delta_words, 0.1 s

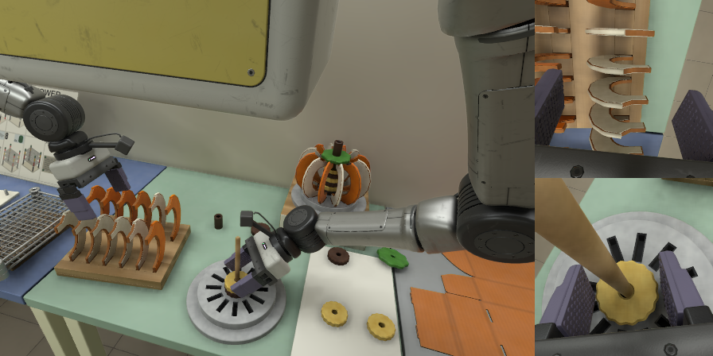R -33 510 448, -79 57 -24, -30 0 95, 57. L -308 381 520, 33 94 -9, -26 0 -97, 94. Base. Camera 577, 3 52 86, 100 -6 0

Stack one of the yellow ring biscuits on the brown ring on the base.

R right 0 open 10 L right 0 B500500500
